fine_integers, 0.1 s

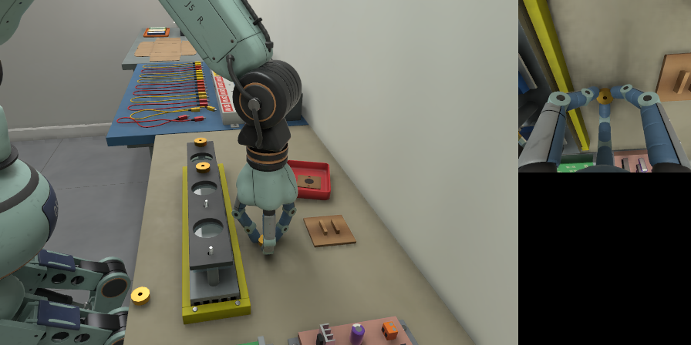R 364 -366 14, 1 -1 -100, 60 -80 1, 19, tips 0 -17 146, 16 9 146, -14 8 146. Base. Camera 142 -744 414, 41 75 -52, 88 -47 1
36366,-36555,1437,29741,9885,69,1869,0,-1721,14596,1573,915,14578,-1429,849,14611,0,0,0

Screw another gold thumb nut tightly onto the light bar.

36368,-36559,1451,29738,9885,70,421,0,-515,14044,261,145,13880,70,-54,13712,-14,11,0
